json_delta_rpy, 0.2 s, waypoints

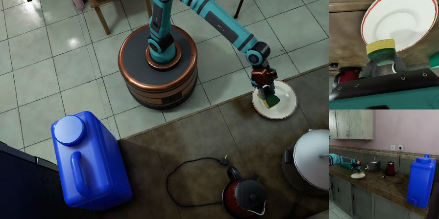R 804 -267 937, 50 -35 -79, 57 82 -1, 45. Camera 722 -937 2208, -25 29 -92, 90 43 -10

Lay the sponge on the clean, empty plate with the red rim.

{"arm": {"position": {"x": 30.4, "y": 27.8, "z": -43.7}, "rotation": {"roll": 0.2, "pitch": -0.4, "yaw": 2.0}, "grip": 0.40}}
